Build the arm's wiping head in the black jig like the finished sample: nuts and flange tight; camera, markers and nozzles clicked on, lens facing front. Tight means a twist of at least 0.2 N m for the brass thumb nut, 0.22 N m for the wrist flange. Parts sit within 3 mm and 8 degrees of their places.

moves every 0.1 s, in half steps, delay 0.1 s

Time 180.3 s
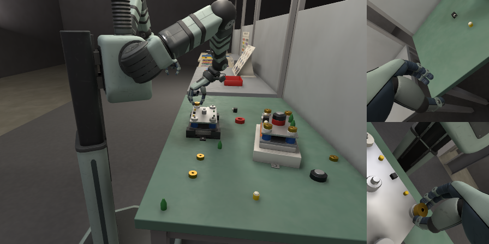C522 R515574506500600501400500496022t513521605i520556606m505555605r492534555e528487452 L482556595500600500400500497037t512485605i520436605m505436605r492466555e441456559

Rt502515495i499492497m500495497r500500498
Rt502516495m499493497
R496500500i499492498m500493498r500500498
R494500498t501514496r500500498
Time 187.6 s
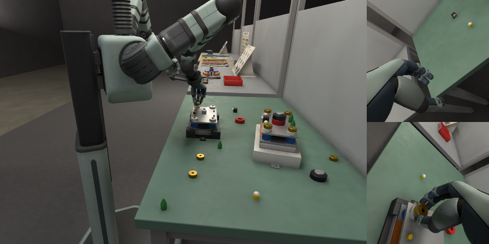C522 R515574505500600501561499579019t512523604i520555605m505554605r492536547e527481444 L482556595500600500400500497037t512485605i520436605m505436605r492466555e441456559

R498502498498594498500t502511497i499494498m500494497
R498502498498602498500t501504499i499498499m500498499
R498500498498604498500t500499500i500501500m500501500e447518576
R496500498498572498500
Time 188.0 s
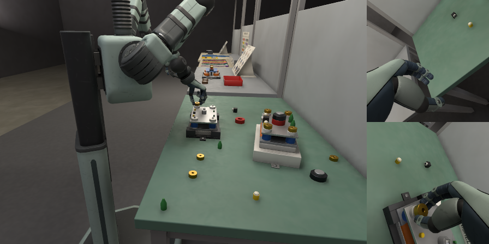C522 R515574505500600500597500525019t512523604i520555605m505555605r492536547e510476467 L482556595500600500400500497037t512485605i520436605m505436605r492466555e441456558

R498502496500526500500t501499500i500501500
R500502496500466500500i500501500m500500499e499480482
R500502494500418500500t500497500i500503500m500501500
R498502494500400500500t500494500i500506500m500507500r500499502
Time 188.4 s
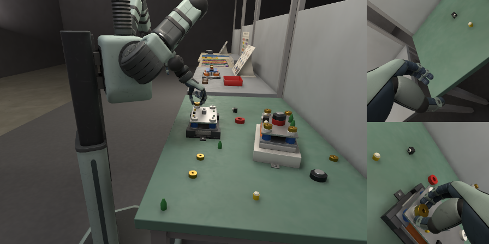C522 R515574506500600500600500504023t512521604i520556605m505557606r492536547e507478471 L482556595500600500400500497037t512485605i520436605m505436605r492466555e441456558

R498502496500402500500m500506500r500499504e564490407
R500502498500408500500t501497500r500499504
R500502498500414500500m500501500r500499505
R498502498502418500500r500499504
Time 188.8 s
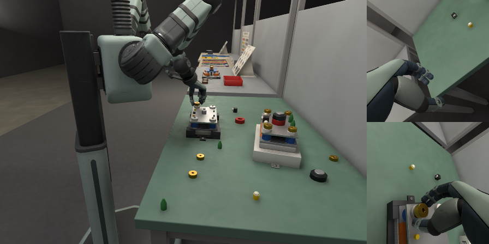C522 R514574505500600500574500567034t512516604i520562605m505563605r492535550e519476454 L482556595500600500400500497037t512485605i520436605m505436605r492466555e441456559

R498502498502418500500m500499500r500499504
R500502496500414500500
R500500498500410500500
R500502500500400500500
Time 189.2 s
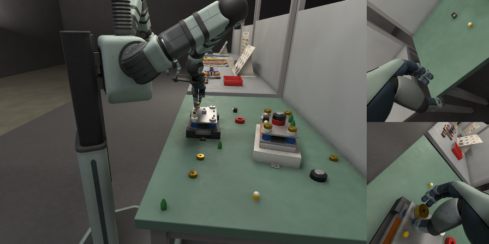C522 R514574505501600500524500597034t513516604i520562605m505562606r492534555e532486429 L482556595500600500400500497037t512485605i520436605m505436605r492466555e441456559

R500502500500390500500
R500502498502386500500
R500502498502386502500
R500502498500386502500e493494579
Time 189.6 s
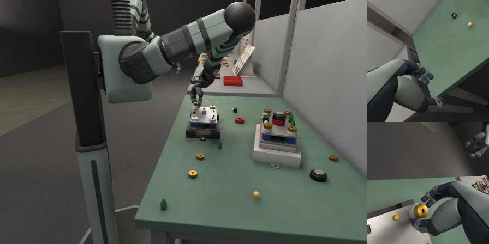C522 R515574505501600500451500587034t513516604i520562605m505562605r492534555e535492424 L482556595500600500400500497037t512485605i520436605m505436605r492466555e441456559

R498502498500388500500t500501501i499498500m500497500
R498500498500388500500t500505501i499495500m500495500
R498500498500398500500t500504500m500495500
R498500498500436500500t500506500i500495500m500494500
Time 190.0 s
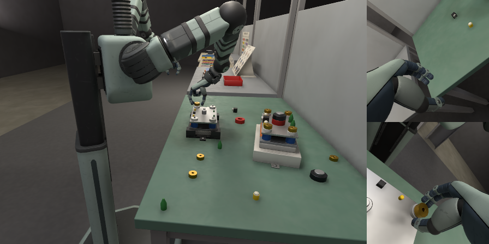C522 R515574505500600501403499524031t513517605i520561605m505560605r492534555e532489443 L482556595500600500400500497037t512485605i520436605m505436605r492466555e441456559

Rt500506500i500495500
hold
R500502494500500500500t500504499m500498499
R500502496t502513496i499493498m500493497r500500498
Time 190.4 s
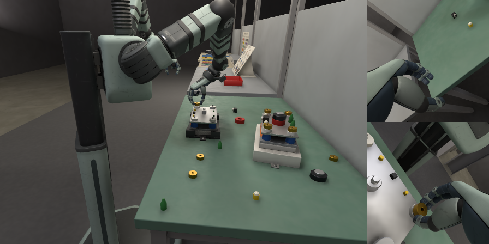C522 R515574506499600501400499496021t512522605i520556606m505555606r492534555e527486452 L482556595500600500400500497037t512485605i520436605m505436605r492466555e441456558

Rt503519493i499490496m500490495
R498502498500512500500t502515495i499492497m500492496r500500497
R498502496500550500500t502515495i499491497m499491497
R498502494500588500500t503519494i498489497m499490497r500500498e547530400
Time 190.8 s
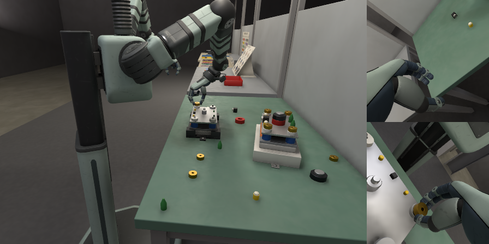C522 R515574506499600500400499499018t512524604i520555605m506554605r492534553e528486452 L482556595500600500400500497037t512485605i520436605m505436605r492466555e441456559

R498502494500608500500t503522493i498488497m499489497r500500498
R498502496500614500500t504523492m500490496r500500498
R496502496500614500500t504521493r500500498
R496502496500614500500t505519494i499490497m500491496r500500498
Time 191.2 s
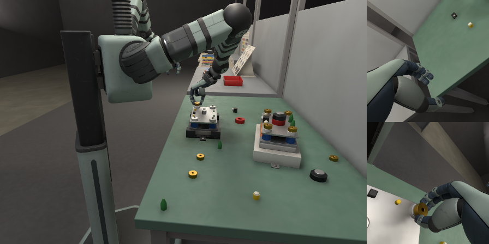C522 R515574505500600500423500564017t511524604i520555605m504553605r492534551e535492431 L482556595500600500400500497037t512485605i520436605m505436605r492466555e441456559

R494502496500614500500t505516495i499492497m500492497r500500498e498498466
R494502496500612500500t505514496i499493498m500494498r500501498
R494502498500600500500t505512497i499494498m500495498
R494502498500590500500t505511497
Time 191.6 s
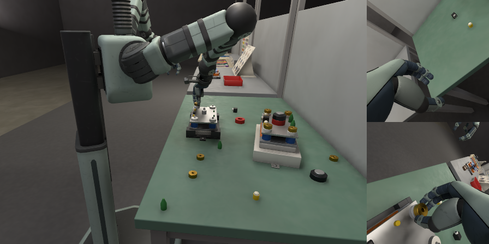C522 R515574505500600500494500600018t511523604i520555605m505553605r492534549e535491423 L482556595500600500400500497037t512485605i520436605m505436605r492466555e441456559

R494502498498586500500t505510497i499494498r500501499
R494502498498584500500e440440620
R494502498500582498500t504513497i498493498m500494498
R494502500500584498500t504516495i498491498m500493497r500501500
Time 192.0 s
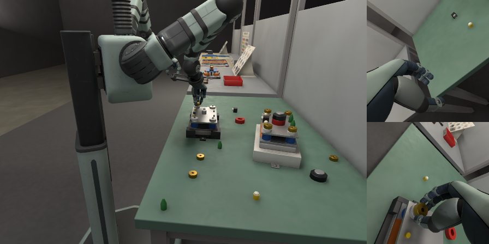C522 R515574505500600500554500584019t512523604i520555605m505553605r492535547e527480441 L482556595500600500400500497037t512485605i520436605m505436605r492466555e441456559

R494502500498590498500t504518495m500492497
R496502500498596498500t503511497i499494498m500495498e415492602
R496502500500604498500t501502500i500499500m500499500r500499500e444520584
R496502502500594498500t500499500i500501500m500501500r500499500e482542561
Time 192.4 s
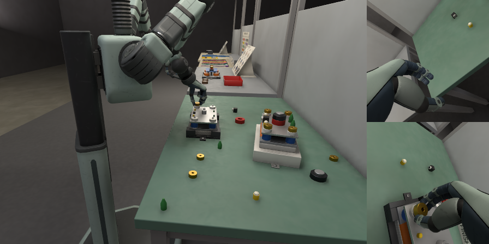C522 R515574505500600500593500536018t512523604i520555605m504553605r492536547e510474465 L482556595500600500400500497037t512485605i520436605m505436605r492466555e441456559

R496502500500556500500t500499500
R498502498500504500500t501499500i500501500m500500499e496500502
R498502496500446500500t501499500m500500499e502472470
R498502496500408500500t501496500i500504500m500503500
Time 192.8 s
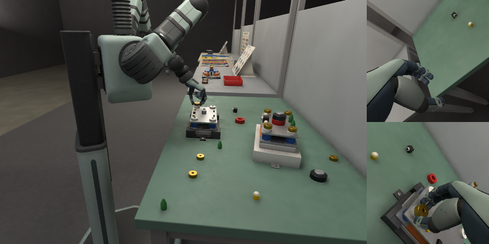C522 R515574506500600500600500497022t511521604i520556606m504556605r492535547e507479473 L482556595500600500400500497037t512485605i520436605m505436605r492466555e441456559

R498502494500398500500t501494500i500505500m501507500r500499503
R500502496500404500500t500496500m501508500r500499504
R500502498502412500500t500498500m501505500r500499505
R500502498502416500500m500501500r500499505e589546369
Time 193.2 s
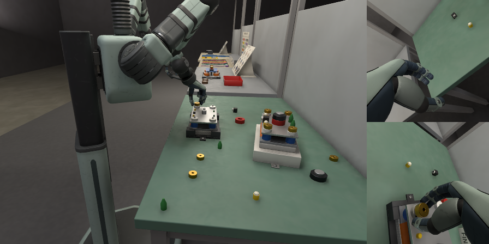C522 R514574505500600500580500560032t512517604i520561606m505562605r492534550e517476457 L482556595500600500400500497037t512485605i520436605m505436605r492466555e441456559

R498500498500418500500m500499500r500500504
R498500498500416500500
R498502498500416500500
R500502498500410500500r500500501e527554424
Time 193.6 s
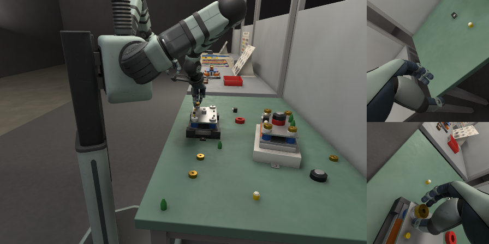C522 R514574505500600500533500594033t512516604i520562606m505563605r492534555e532486432 L482556595500600500400500497037t512485605i520436605m505436605r492466555e441456559

R500502498500398500500
R502502500502390500500
R500502500502386500500
R500502498500386500500
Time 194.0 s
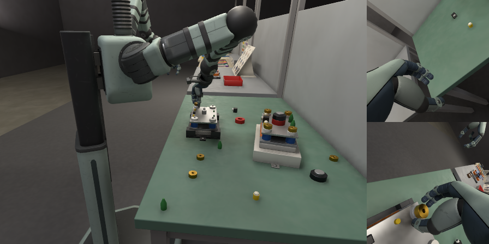C522 R515574505500600500464500593033t512516604i520562606m505563605r492534555e536495422 L482556595500600500400500497037t512485605i520436605m505436605r492466555e441456559

R500502498500386500500
R498502498500386500500t500503500i500496500m500497500
R498500498500388500500t500505500i500494500m500495500
R498500498500408502500t500505500i500494500m500495500
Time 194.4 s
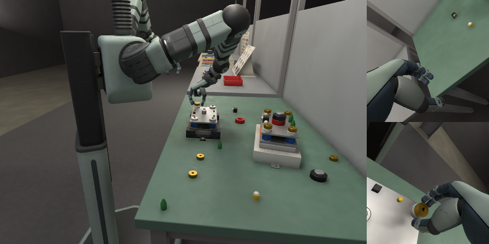C522 R515575505500600501407500537033t512517604i520561606m505562605r492534555e534491438 L482556595500600500400500497037t512485605i520436605m505436605r492466555e441456559

R498500498498450502500t500505500i500495500m500495500
Rt500504500i500499500m500495500
Rt500500499i500498499m500499500
Rt501508498i499494498m500497499r500500499
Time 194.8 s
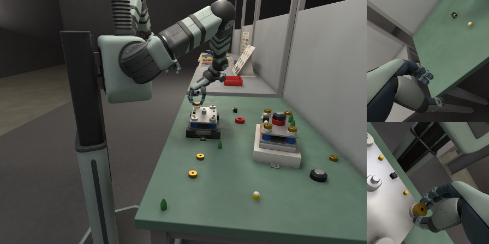C522 R515574506499600500400499496022t512522605i520557606m505556605r492534555e528487452 L482556595500600500400500497037t512485605i520436605m505436605r492466555e441456558

Rt502516495i499489497m500493497r500500497
Rt503523492i498486496m500490495
R498502496502504498500
R498502496502540498500i498486496m500491496r500500498e529516450
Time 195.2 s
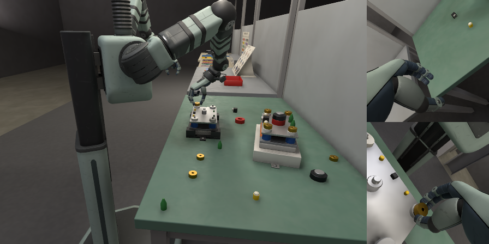C522 R515574506499600500400499496018t512524604i520555605m505554605r492534553e528487452 L482556595500600500400500497037t512485605i520436605m505436605r492466555e441456558

R498502494500584500500r500500498
R498502494500608502500r500500498
R496502494500612500500t504521493i498488496m499492497r500500498
R496502496500614500500t505519494i497489496m500493497r500500498
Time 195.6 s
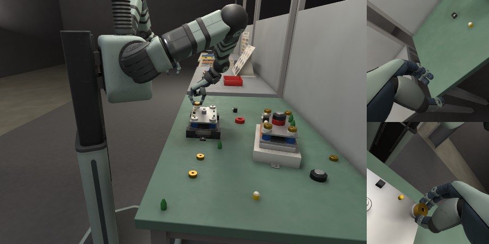C522 R515574505500600500410500544018t510524604i521554605m505554604r492534551e535492436 L482556595500600500400500497037t512485605i520436605m505436605r492466555e441456559

R494502496500614500500t506517495m500493498r500500498e505514429
R494502496500614500500t506516495i498491497m500494498r500501498
R494502496500612500500t506516495
R496502498500602500500t506515496i499492498m500494498e490470531
